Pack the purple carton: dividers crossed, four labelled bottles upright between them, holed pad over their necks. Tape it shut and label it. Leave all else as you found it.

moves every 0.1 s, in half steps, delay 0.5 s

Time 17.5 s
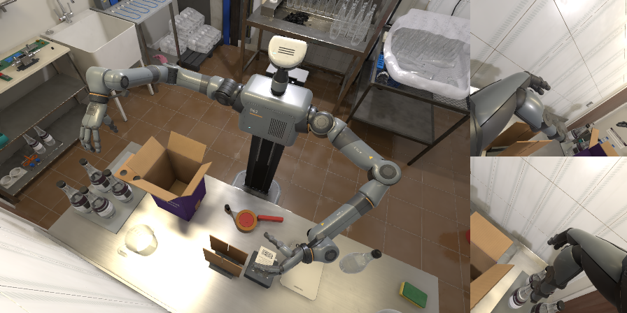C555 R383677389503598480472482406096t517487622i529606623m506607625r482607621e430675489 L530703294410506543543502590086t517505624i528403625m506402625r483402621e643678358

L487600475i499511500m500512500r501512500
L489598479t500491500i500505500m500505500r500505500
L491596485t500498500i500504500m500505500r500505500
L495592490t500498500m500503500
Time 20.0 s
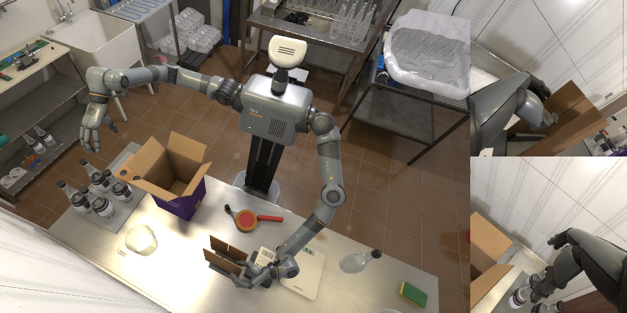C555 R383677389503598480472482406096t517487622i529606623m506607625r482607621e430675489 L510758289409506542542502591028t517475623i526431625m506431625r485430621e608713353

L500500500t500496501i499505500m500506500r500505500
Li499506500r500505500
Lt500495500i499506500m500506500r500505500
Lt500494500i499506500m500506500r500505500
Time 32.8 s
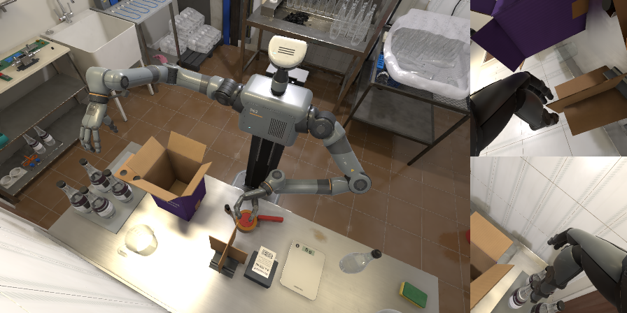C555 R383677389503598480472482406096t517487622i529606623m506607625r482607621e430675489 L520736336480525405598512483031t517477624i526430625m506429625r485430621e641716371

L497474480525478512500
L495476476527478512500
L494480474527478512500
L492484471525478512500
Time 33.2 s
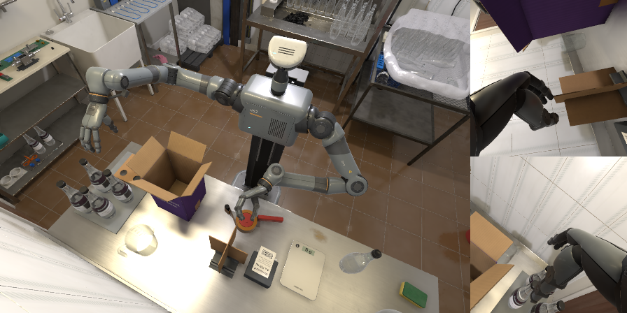C555 R383678389503598480472482406096t517487622i529606623m506607625r482607621e430675489 L521729333493543410597522503031t517477624i526430625m506429625r485430621e637717369

L490486469525478512500
L490488469527478512500
L488492467527478512500
L488492467525478512500
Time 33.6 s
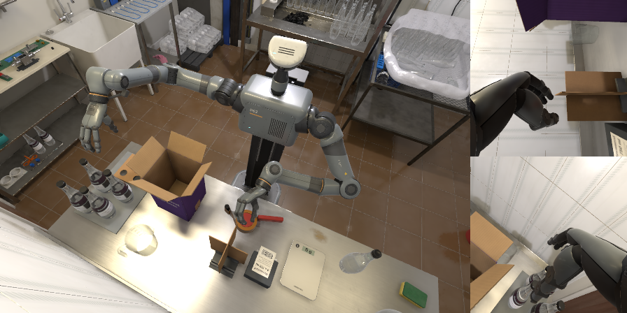C555 R383677389503598480472482406096t517487622i529606623m506607625r482607621e430675489 L520724329502560420593528524031t517477624i526430625m506429625r485430621e630721366

L488492465525478512500
L488494465525478512500e459496488
L488494465525478512500
L488494465527478512500
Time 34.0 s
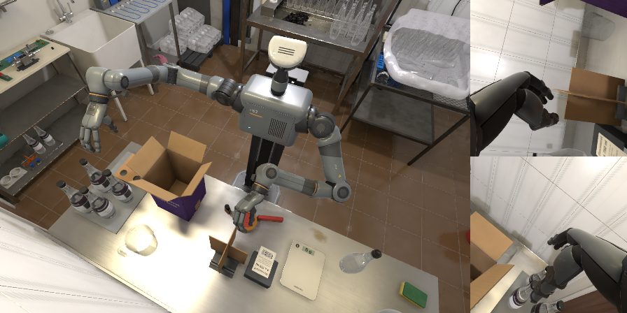C555 R383677389503598480472482406096t517487622i529606623m506607625r482607621e430675489 L518722322509576436584529545031t517477624i526430625m506429625r485430621e620723364

L490496465527480514500
L490498465525480514500
L492504469525478512500
L492510473525478512500
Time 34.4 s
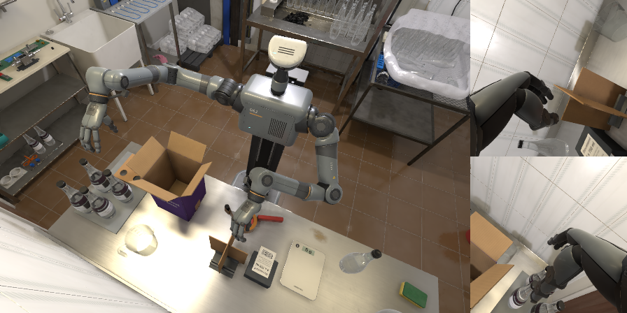C555 R383677389503598480472482406096t517487622i529606623m506607625r482607621e430675489 L515721315511588454573525564031t517477624i526430625m506429625r485430621e610724361

L493522476525478512500
L495530480525480512500
L499530488519484509500
L502526494514488507500
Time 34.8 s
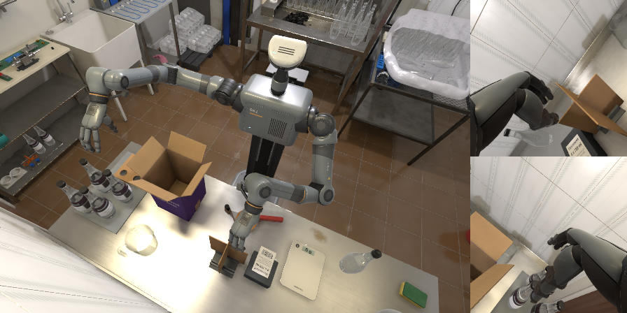C555 R383678389503598480472482406096t517487622i529606623m506607625r482607621e430675489 L513721309508596475559516579031t517477624i526430625m506429625r485430621e600723360

L502516498508492504500
hold
hold
hold
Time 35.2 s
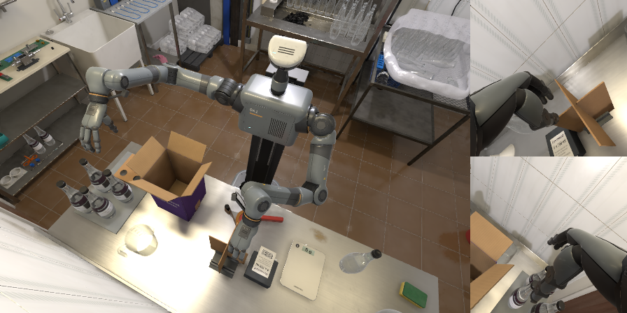C555 R383678389503598480472482406096t517487622i529606623m506607625r482607621e430675489 L511726305502600495545503589031t517477624i526430625m506429625r485430621e594724360

L500512502
L498524504
L498534504
L498542504
L500546504502500500500
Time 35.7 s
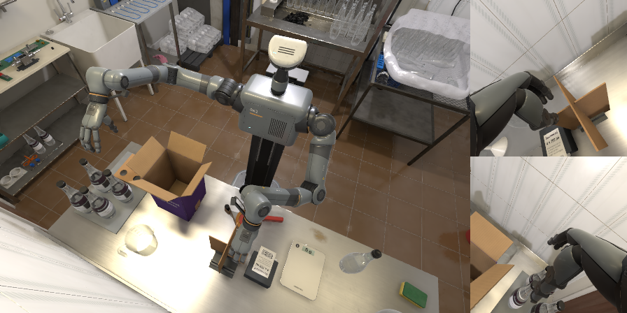C555 R383677389503598480472482406096t517487622i529606623m506607625r482607621e430675489 L511729304500600500540500591031t517477624i526430625m506429625r485430621e593725361

L500544502
L502536500
L500526500
L500514500
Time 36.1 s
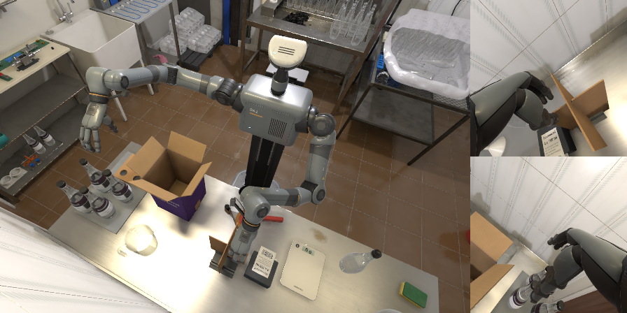C555 R383677389503598480472482406096t517487622i529606623m506607625r482607621e430675489 L511733305500600500540500591031t517477624i526430625m506429625r485430621e594727363

hold
hold
Lt500496500i500504500m500503500r500502500
Lt500494500i499506500m500505500r500505500
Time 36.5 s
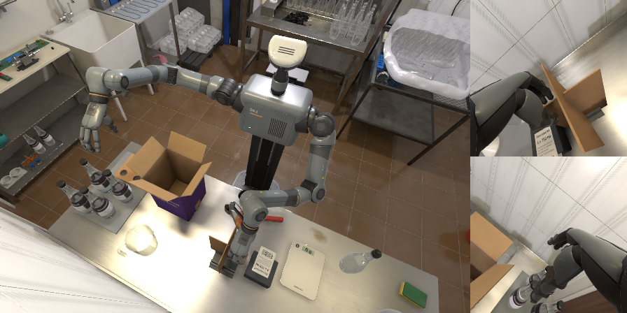C555 R383678389503598480472482406096t517487622i529606623m506607625r482607621e430675489 L511743305500600501540499591031t517477624i526430625m506429625r485430621e595730366

Lt500494500m500505500
Lt500495500i499506500m500506500r500505500
Lt500496500i499506500m500506500r500505500
Lt500496500i499506500m500506500r500505500
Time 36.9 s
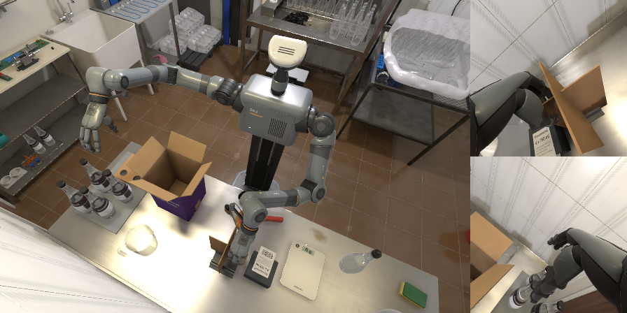C555 R383678389503598480472482406096t517487622i529606623m506607625r482607621e430675489 L511744305500600501540499591031t517477624i526430625m506429625r485430621e596730366

Lt500496500i499507500m500506500r500505500
Lt499495500i499507500m500506500r500505500
Lt499495500i499507500m500506500r500505500
Lt500495500m500506500r500505500
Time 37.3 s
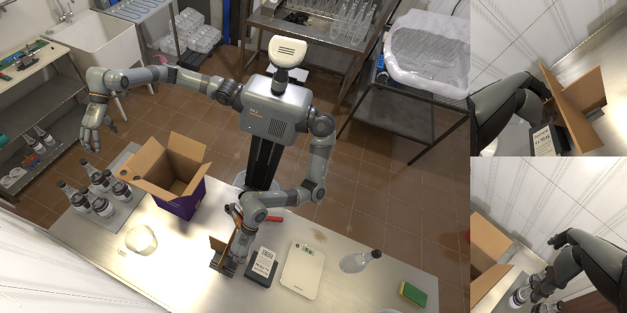C555 R383678389503598480472482406096t517487622i529606623m506607625r482607621e430675489 L511744305500600501540499591017t517470624i525437625m506436625r486435621e596730366

Lt500495500i500503499m500505500r500505500
Lt501496499i500505498m500501499r501507500
Lt501489496i499508497m500502498r501508500
Lt502483493i499511496m500504497
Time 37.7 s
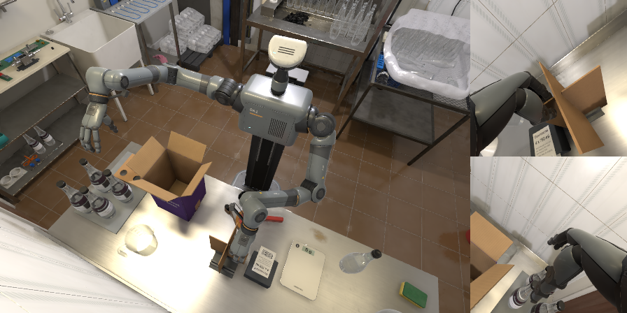C555 R383678389503598480472482406096t517487622i529606623m506607625r482607621e430675489 L511744305500600501540499591005t517466624i524445625m506443625r486441621e596730366

Lt502481492i499512495r500504498
L500498500t503480493m500504498r500505498
R500490500e500492500 L500490500e504490496
R500476500e500478500 L500476500r500504498e504476496
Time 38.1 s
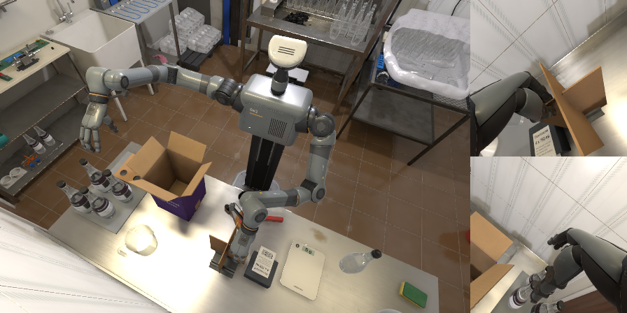C555 R383677389503598480472482406096t517487622i529606623m506607625r482607621e430675489 L511744305500600501540499591000t517464624i524447625m506447625r487447621e596730366

R502462500e500464500 L502462500t502481493e502464498
R502450502e500456498 L502450502e498458498
R502450502e500454498 L502450502e498458498
R500458500e500460500 L500458500e500460500
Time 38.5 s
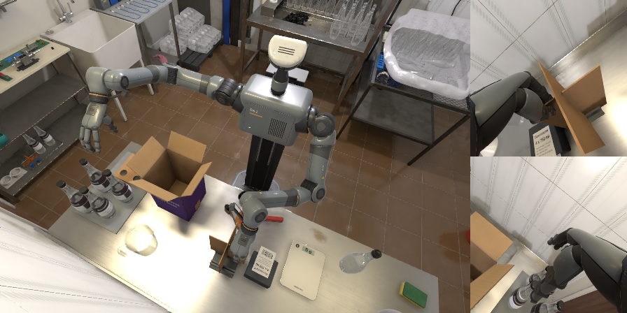C555 R383677389503598481472482406096t517487622i529606623m506607625r482607621e430675489 L511744305500600501541499591000t516463624i524449625m506448624r487449622e596730366

R500462500e500460500 L500460500e500460500
R500460500e500460500 L498458500e500460500
R500460500e500460500 L500460500e500460500
R500460500e500460500 L500460500e500460502
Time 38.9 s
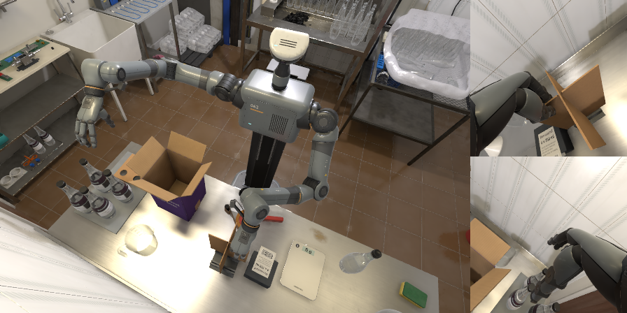C555 R383668389503598480472482406096t517487622i529606623m506607625r482607621e430668488 L511735305500600501541499591000t516463624i524448625m506448624r487450621e596723365

R502462500e500462500 L502464500e502460502
R502474500e502468504 L500474500e504464504
L500488500
R500498500
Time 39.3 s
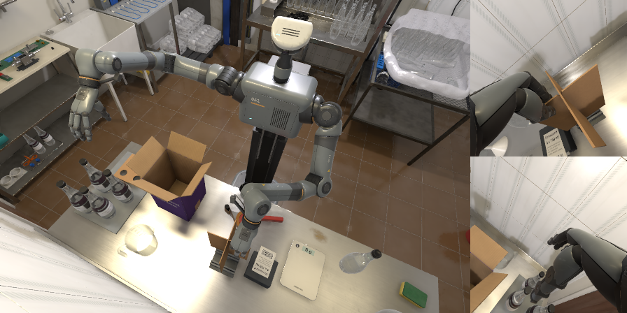C555 R383659389503598481472482406096t517487622i529606623m506607625r482607621e430659488 L511726305500600501540499591000t516463624i524448625m506448624r487450621e596714365

hold
Lm500502499
hold
L502496500
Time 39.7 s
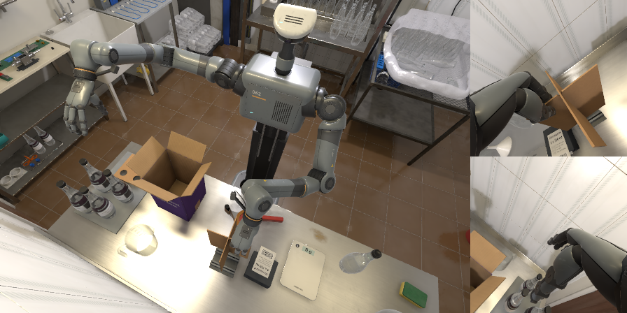C555 R383652389503598480472482406096t517487622i529606623m506607625r482607621e430651489 L511719305500600501541499591000t516463624i524448625m506448624r487450621e596705366

L502480500
L502460500500504500500
L500432500500508500500
L500412500500512500500
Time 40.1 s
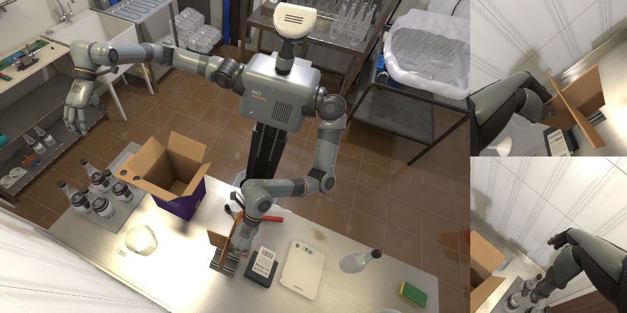C555 R383653389503598481472482406096t517487622i529606623m506607625r482607621e430650489 L511719305500600501540499591000t516463624i524448625m506448624r487450621e596705366

L500398500500512500500
L500394502500512500500
L500392502500514500500
L500390500500514500500
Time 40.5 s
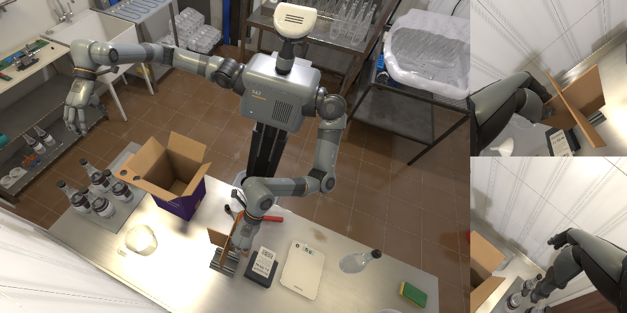C555 R383652389503598480472482406096t517487622i529606623m506607625r482607621e430650489 L511713305500600501542499591000t516463624i524448625m506448624r487450621e595704365

L500392500500512500500
L500392500500512500500e476436467
L500390502500514500500
L496394506500516500500e484424469
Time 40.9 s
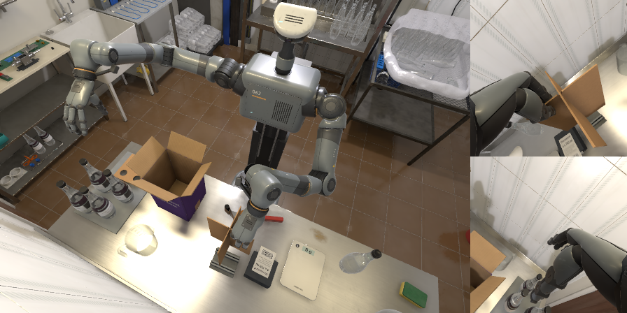C555 R383652389503598480472482406096t517487622i529606623m506607625r482607621e430650489 L511691306500600501551500586000t516462624i524448625m506448624r487450621e591697358

L479402519500520500500e496414468
L462412534500524500500e504406470
L443438551500528500500e503420480
L430468564500530500500t503481492m500501500e486442491
